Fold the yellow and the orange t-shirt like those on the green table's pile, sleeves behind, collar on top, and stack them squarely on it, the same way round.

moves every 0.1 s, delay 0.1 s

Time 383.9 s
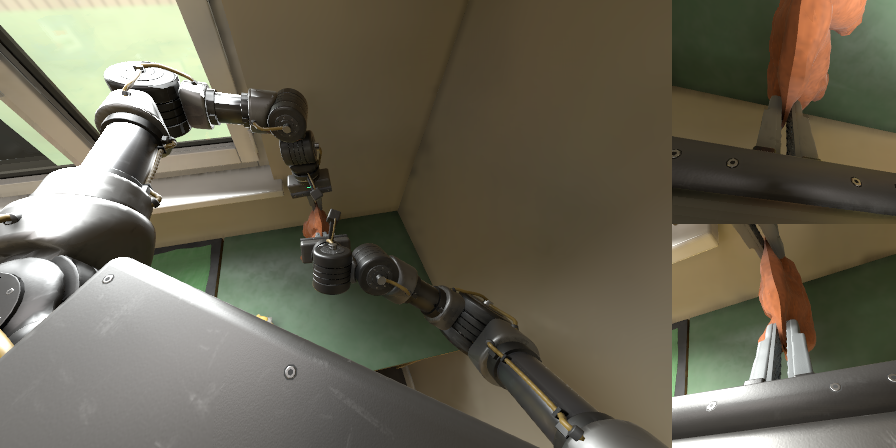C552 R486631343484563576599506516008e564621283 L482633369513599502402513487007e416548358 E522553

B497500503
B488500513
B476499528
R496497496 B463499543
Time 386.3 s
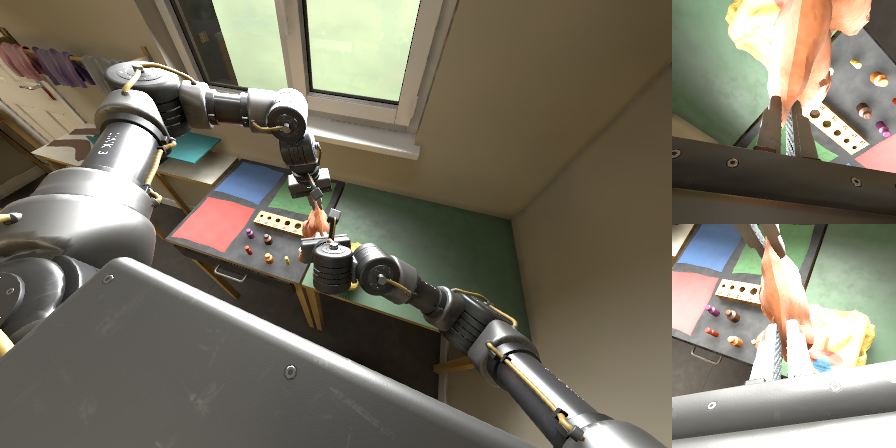C552 R486631343484563576598506516008e565621283 L482633369514599503402514486007e416548358 E522553

hold
B500500500
hold
hold
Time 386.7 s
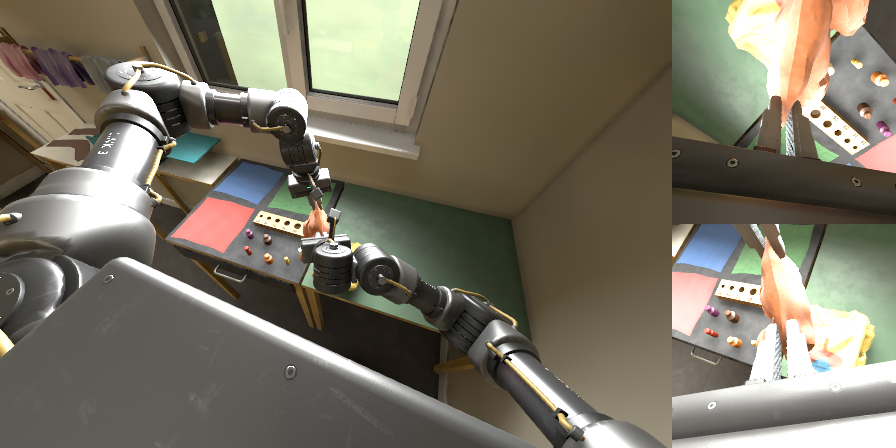C552 R486631343484563576598506517008e564621283 L482633369514599502402514486007e416548358 E522553

hold
hold
hold
hold
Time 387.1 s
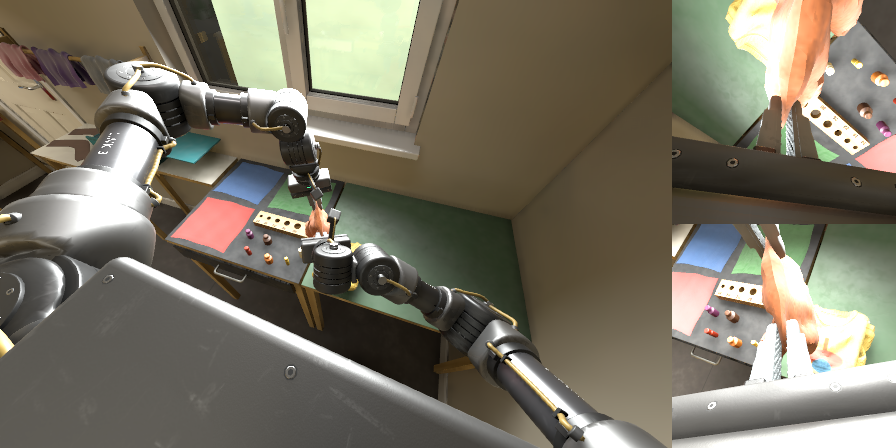C552 R486631343484563576598506516008e564621282 L482633369514599502402514486007e415548358 E522553

hold
hold
hold
hold
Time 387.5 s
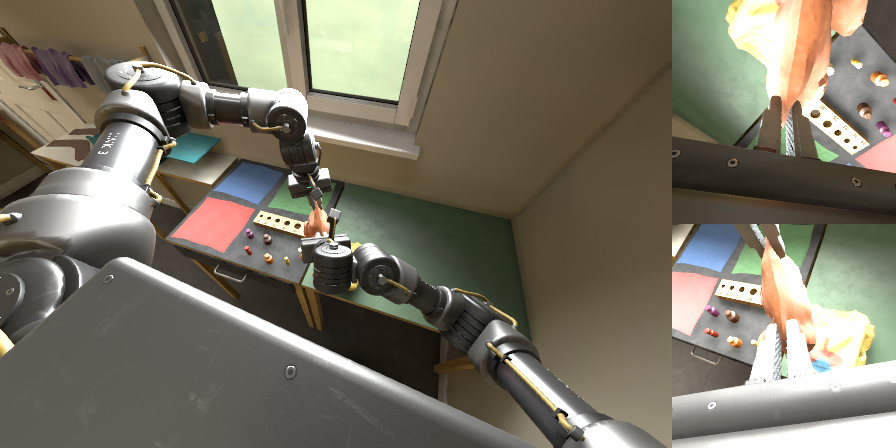C552 R486631343484563576598506516008e564621283 L482633369514599502402514486007e416548358 E522553

hold
hold
hold
hold
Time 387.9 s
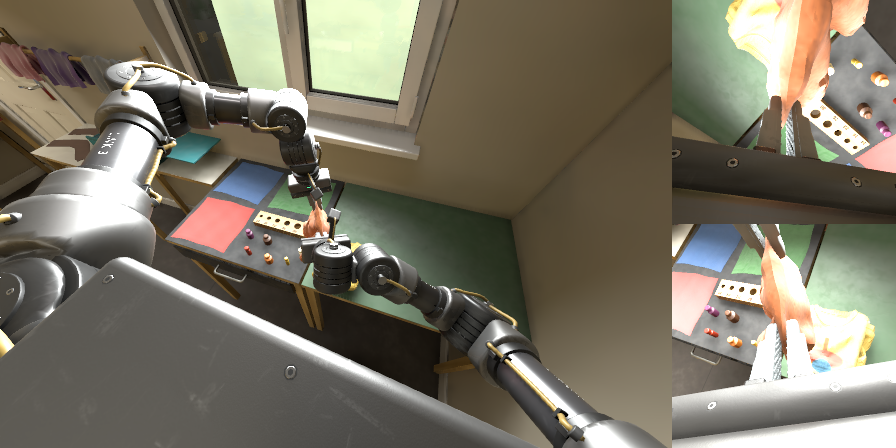C552 R486631343484563576598506516008e564621283 L482633369514599502402514486007e416548358 E522553

hold
hold
R504501502500498497500 L501501502499497498500
R507502505500497495500 L502502504498494497500
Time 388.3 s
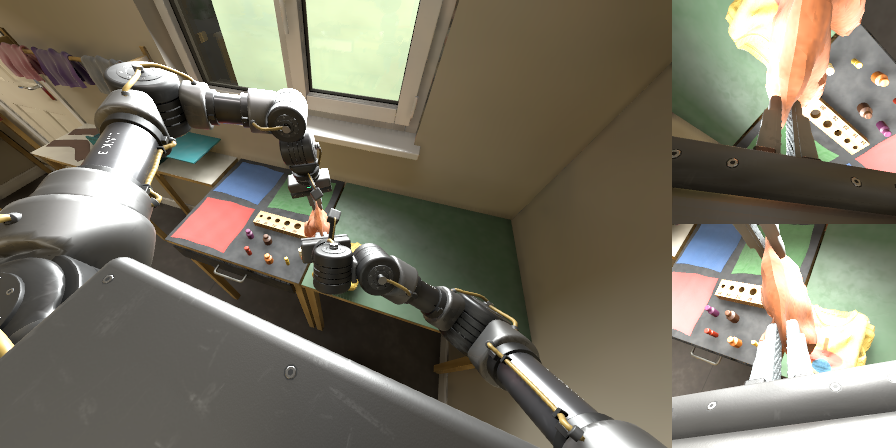C552 R486631343484563576598506516008e564621283 L482633369514599502402514486007e416548358 E522553

R510503508501495493500 L502502506498492496500
R510503508501495492500 L502502507498492496500
R512502509500495492500 L503502507498492495500
R512503509500494492500 L504502507498491495500
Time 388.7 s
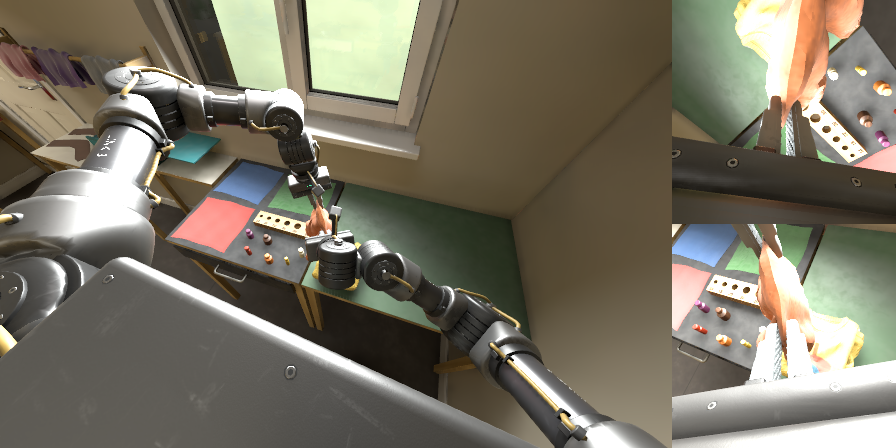C552 R489632346485564575598497522008e566621282 L483634371518598501404518477007e414550357 E522553

R513503510500493492500 L504503507497490495500
R514504511500493491500 L504503508497489495500
R515504512500492490500 L504504509497488495500
R515504514500491490500 L505503510497487495500
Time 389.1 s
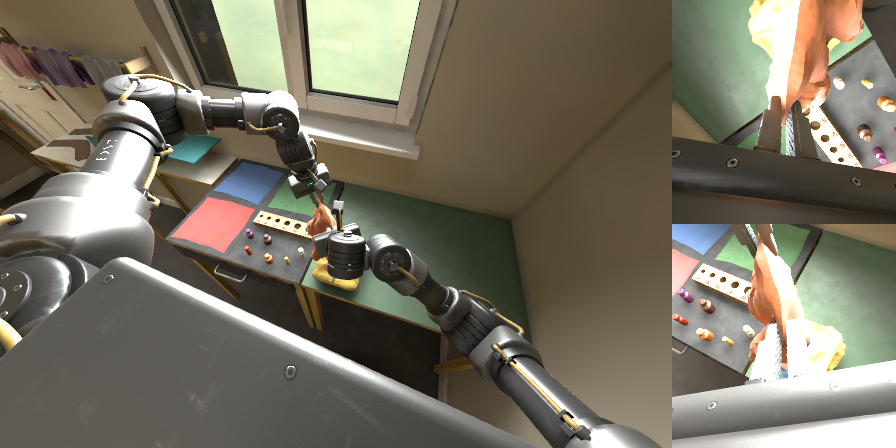C552 R494634350486566574594487530008e566623280 L484635374524597500409523465007e411553357 E522553

R516504515500490490500 L505504510497486495500
R517505516500490490500 L505503510498486495500
R518505517500489491500 L505505509499485495500
R518505517499488492500 L506504509500484495500
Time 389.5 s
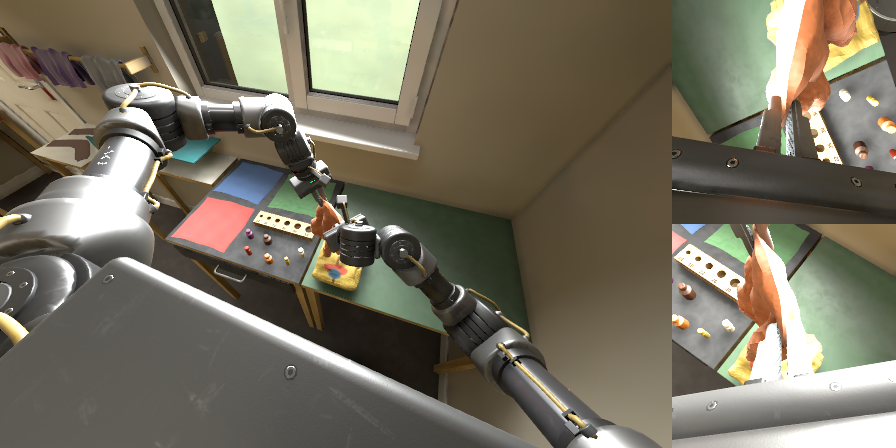C552 R500636356485568572587474542008e568623280 L486637378531595502419527448007e410556356 E522553

R518505518499487493500e512492507 L507504509500483494500
R518505518499486494500e516488510 L507505509501484494500
R518505519500486494500 L507505509502484494500
R517505519500487494500 L507505509502484494500
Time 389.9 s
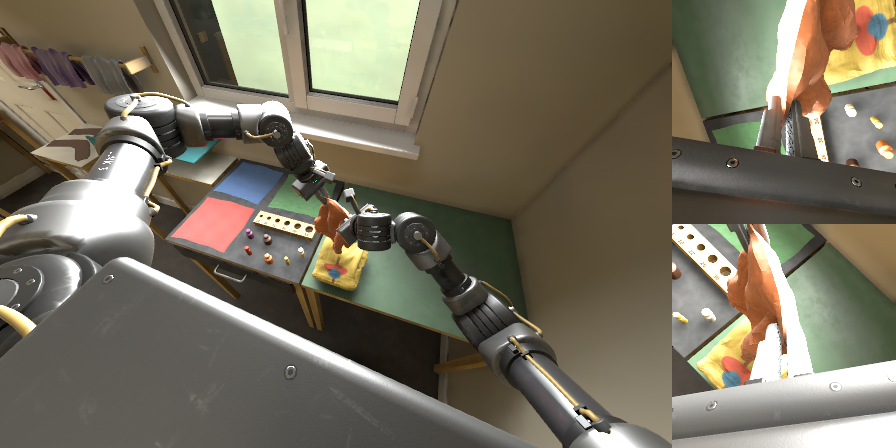C552 R507637363480570568575466556008e573619283 L489639382536593509434532432007e408560355 E522553

R517505518501488494500 L507504508502485494500
R515504517502488495500 L507504507502485494500
R514504516502489495500 L507503507502486495500
R513504516502490495500 L506503506502487495500e500505499
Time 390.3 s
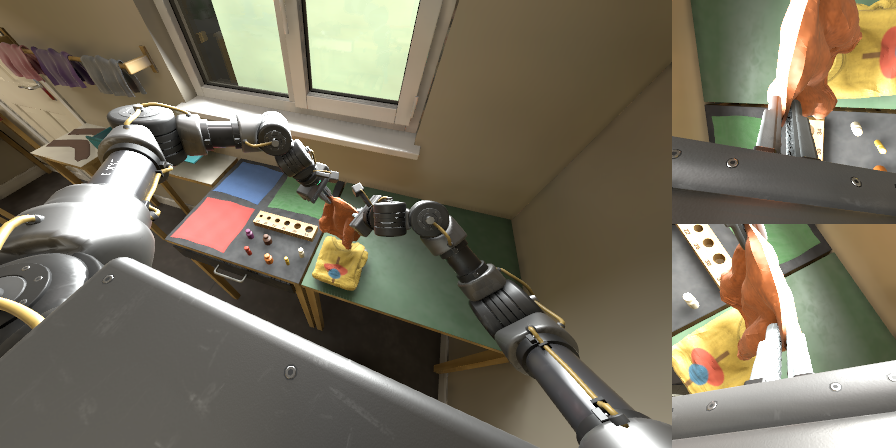C552 R514640371473571565560460569007e581612287 L492641385541589521454539420007e406565354 E522553

R512504515502491495500 L506503506502489495500
R511504513502491496500 L506503505502489495500
R510503512502492496500 L505503504502490495500
R509503511502493496500 L505502504502491496500
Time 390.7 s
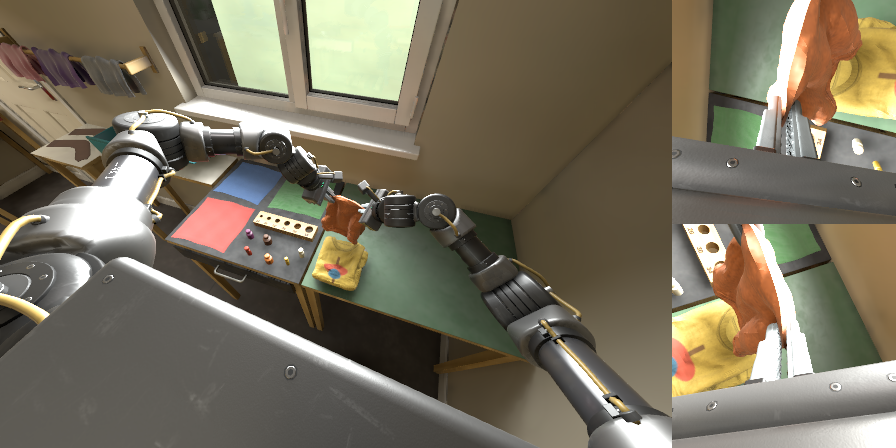C552 R518641376470571563550455574007e584609289 L494642388542586528468543416007e406566354 E522553

R508502511502494496500 L505502504502492496500
R508502510502495497500 L505502503502493496500
R508502510502495497500 L504502502502493497500
R507502508502495498500 L504501502502493497500
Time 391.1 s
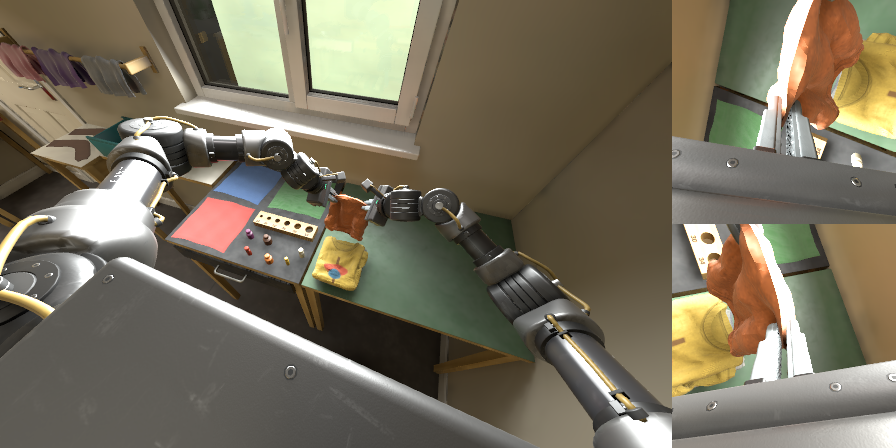C552 R521643381468571563541451577007e586606291 L496643389543583535480547414007e407569354 E522553

R504501505502497498500
L501500500
hold
hold
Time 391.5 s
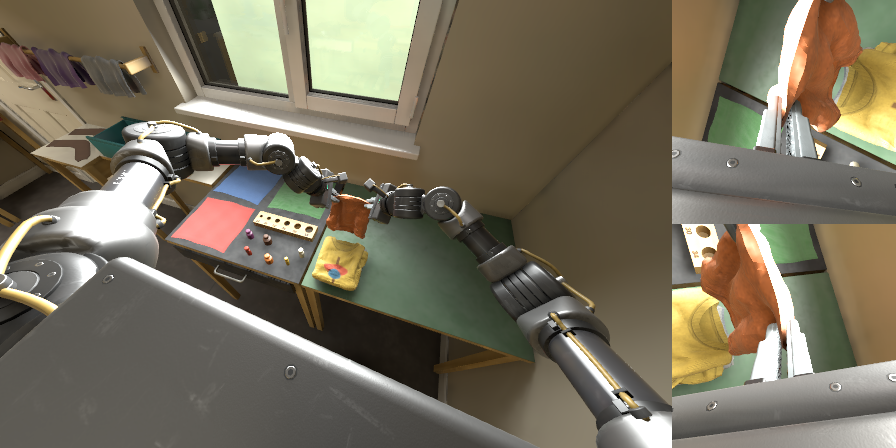C552 R523643383467570563536448577007e587604291 L497644390543581539486549414007e407571353 E522553

hold
hold
hold
hold
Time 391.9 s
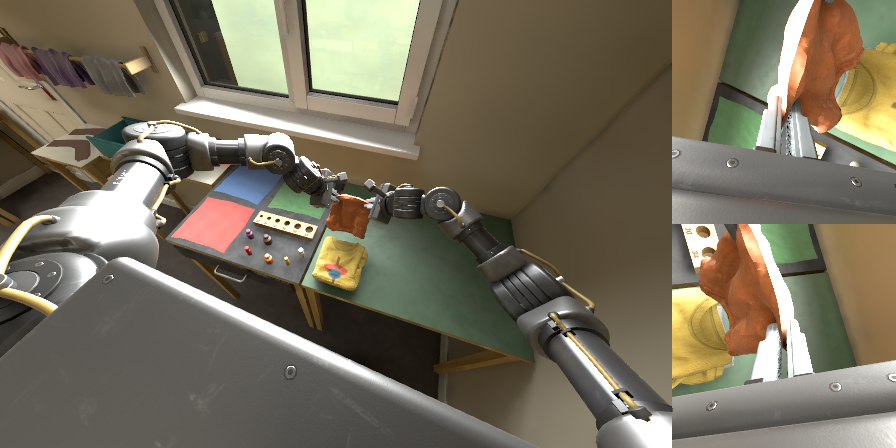C552 R523643383467570563536448577007e587605291 L497644390543581539486549414007e407571353 E522553

hold
hold
hold
hold
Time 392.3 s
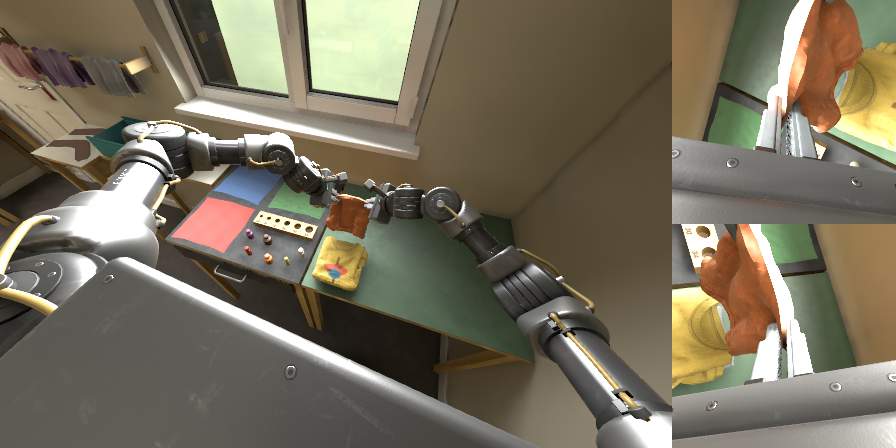C552 R523643383467570563536448577007e587605291 L497644390543581539486549414007e407571353 E522553

hold
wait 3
R502503502502500499500 L502502502503500498500
R503506504505501498500 L503506505506500496500
R503509505507502498500 L503509505507499494500
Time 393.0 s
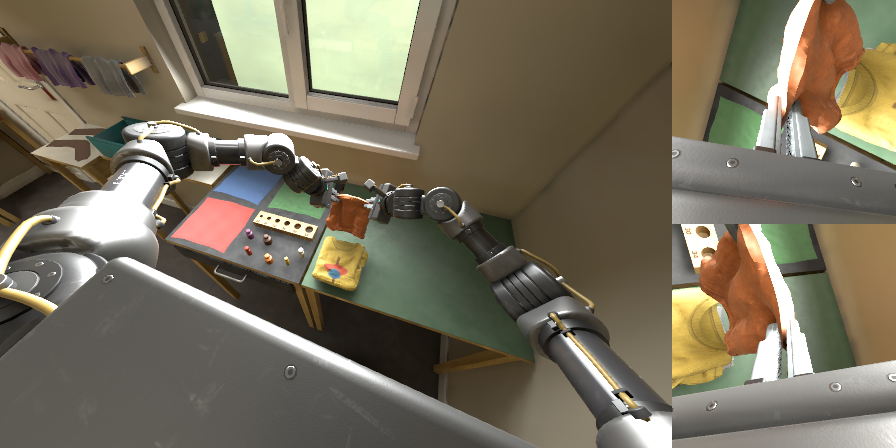C552 R523643383467570563536447577007e587605291 L498644390544581540487550414007e407571353 E522553

R503510505509503497500 L502509504508499494500
R503510504509503497500 L502510503509499493500
R503512502510503496500 L502511502510499493500
R503512501511503496500 L501513501511499493500
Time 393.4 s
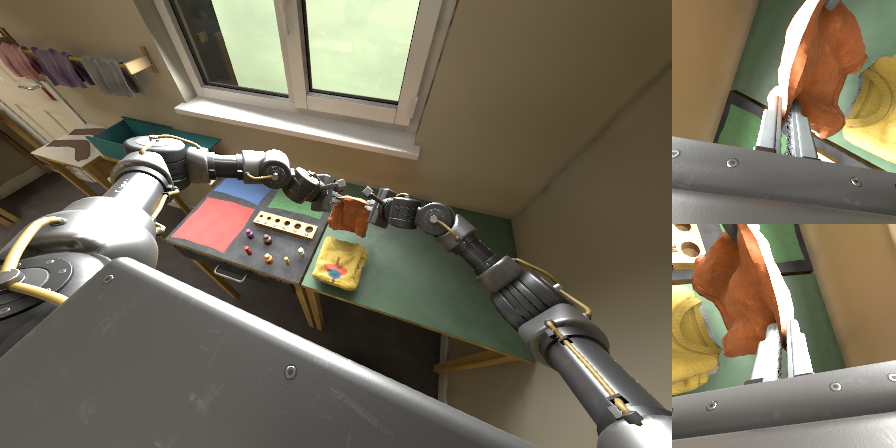C552 R524647385471564571536438570007e588609288 L499647392549573548491559420007e404578350 E522553

R502514499512503496500 L501513499512498494500
R499514493512504497500 L498514493512498494500
R496514486512504497500 L495514486512498494500
R494514478512503497500 L492514478512498494500e491528482
